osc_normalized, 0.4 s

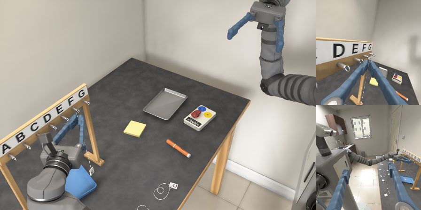R 332 -228 530, -4 98 -18, 100 5 5, 124. L 726 122 318, 41 -91 2, -91 -41 0, 0. Camera 199 548 914, 38 -66 -65, -87 -50 0

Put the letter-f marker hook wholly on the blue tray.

[0.000, 0.000, 0.000, 0.000, 0.000, 0.000, -1.00, -0.021, 0.018, -0.012, 0.012, 0.007, 0.056, 0.99]
